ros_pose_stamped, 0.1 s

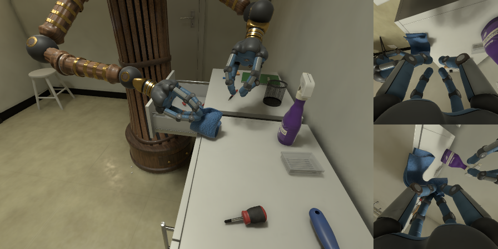R 762 -174 882, 79 52 -31, 43 -11 90, 1, tips 0 -10 178, 9 4 178, -9 10 180, -17 -1 180. L 801 -30 947, 31 -56 -77, 36 82 -45, 28, tips 0 24 179, 24 0 179, 0 -23 179, -24 0 179. Camera 1188 -504 1223, -67 45 -59, 56 83 -1
right_pose: {position: {x: 0.7622, y: -0.1740, z: 0.8821}, orientation: {x: 0.496, y: 0.641, z: 0.554, w: 0.189}}
right_gripper: {position: 0.0007}
right_thumb: {thumb_x: 0.0000, thumb_y: -0.0103, thumb_z: 0.1783}
right_index: {index_x: 0.0092, index_y: 0.0045, index_z: 0.1779}
right_middle: {middle_x: -0.0090, middle_y: 0.0100, middle_z: 0.1796}
right_ring: {ring_x: -0.0166, ring_y: -0.0009, ring_z: 0.1802}
left_pose: {position: {x: 0.8011, y: -0.0296, z: 0.9467}, orientation: {x: 0.133, y: 0.931, z: -0.273, w: 0.204}}
left_gripper: {position: 0.0278}
left_thumb: {thumb_x: 0.0000, thumb_y: 0.0239, thumb_z: 0.1790}
left_index: {index_x: 0.0244, index_y: -0.0001, index_z: 0.1792}
left_middle: {middle_x: 0.0002, middle_y: -0.0235, middle_z: 0.1787}
left_ring: {ring_x: -0.0238, ring_y: 0.0002, ring_z: 0.1789}

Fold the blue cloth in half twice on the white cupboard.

right_pose: {position: {x: 0.7566, y: -0.1668, z: 0.8818}, orientation: {x: 0.452, y: 0.681, z: 0.531, w: 0.221}}
right_gripper: {position: 0.0000}
right_thumb: {thumb_x: 0.0000, thumb_y: 0.0202, thumb_z: 0.1557}
right_index: {index_x: -0.0316, index_y: -0.0001, index_z: 0.1421}
right_middle: {middle_x: -0.0001, middle_y: -0.0349, middle_z: 0.1401}
right_ring: {ring_x: 0.0293, ring_y: -0.0004, ring_z: 0.1423}
left_pose: {position: {x: 0.8010, y: -0.0296, z: 0.9468}, orientation: {x: 0.133, y: 0.931, z: -0.273, w: 0.204}}
left_gripper: {position: 0.0281}
left_thumb: {thumb_x: 0.0000, thumb_y: 0.0246, thumb_z: 0.1789}
left_index: {index_x: 0.0244, index_y: 0.0006, index_z: 0.1788}
left_middle: {middle_x: 0.0002, middle_y: -0.0238, middle_z: 0.1789}
left_ring: {ring_x: -0.0235, ring_y: 0.0003, ring_z: 0.1792}
